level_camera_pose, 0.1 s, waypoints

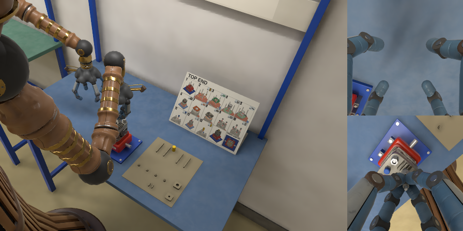R -171 872 885, 1 100 0, -59 1 -81, 6, tips 0 -12 179, 13 0 179, 0 14 179, -12 0 179. L -373 993 1160, 0 100 0, -63 0 78, 101, tips 0 60 179, 61 0 179, 0 -60 179, -60 0 179. Base. Camera 1108, 6 69 72, 100 -9 0
R457718471501600500441501419006t500500500i500500500m500500500r500500500 L407748540500600500437500578101t500500500i500500500m500500500r500500500 B500500500

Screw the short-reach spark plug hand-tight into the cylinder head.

R452719475500600500446500416000t500508496i489500493m500489494r511500493 Li501500500
